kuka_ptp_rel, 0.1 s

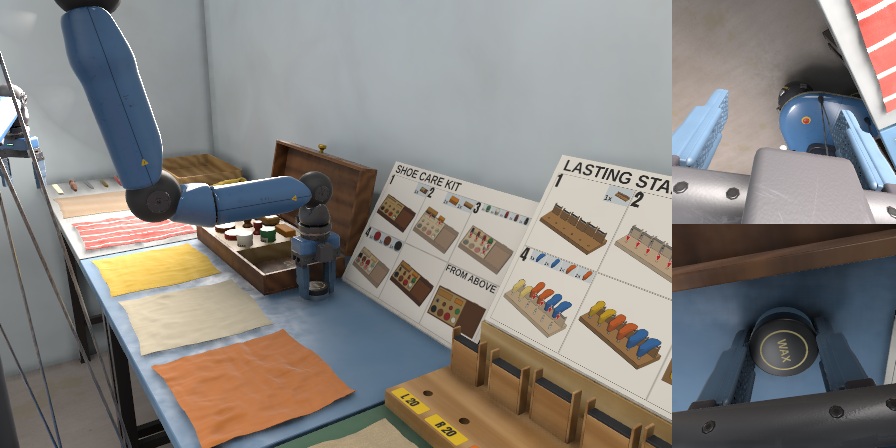R joints 52 5 87 0 -92 83, 320 -521 18, 0 0 -100, 71 -71 0, 52. L joints 16 19 96 0 -114 -16, 519 339 167, 0 0 -100, 0 -100 0, 94. Torso joints 722. Base. Camera -808 -805 548, 93 20 -31, 21 -98 0

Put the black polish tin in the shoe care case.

R: PTP_REL {A1 0.00, A2 -0.06, A3 0.70, A4 0.00, A5 -0.64, A6 0.00}
R: GRIP(47.5)
